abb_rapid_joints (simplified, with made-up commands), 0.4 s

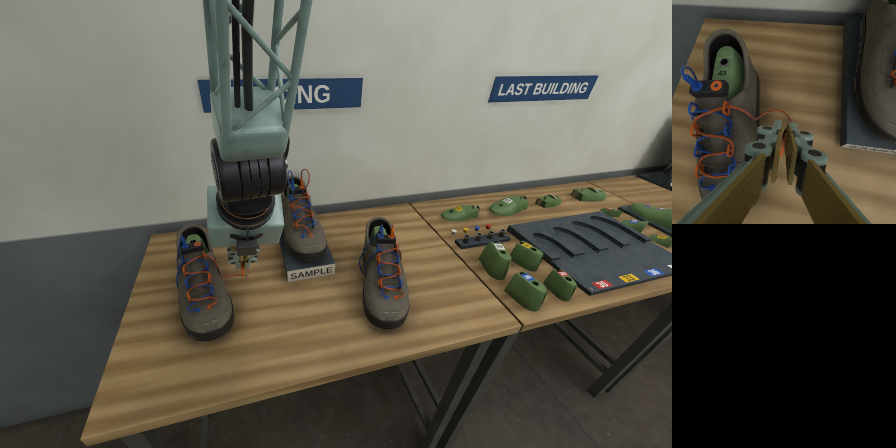R joints -15 40 114 6 -4 10, 870 217 117, 48 12 -87, 2 -99 -13, 5. Torso joints 162. Camera 305 176 585, 79 -25 -56, -28 -96 3
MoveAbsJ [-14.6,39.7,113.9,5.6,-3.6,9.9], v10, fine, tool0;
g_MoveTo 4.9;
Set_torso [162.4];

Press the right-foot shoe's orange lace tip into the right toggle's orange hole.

MoveAbsJ [-17.6,39.2,125.4,10.0,-37.0,6.3], v150, fine, tool0;
g_MoveTo 0.0;
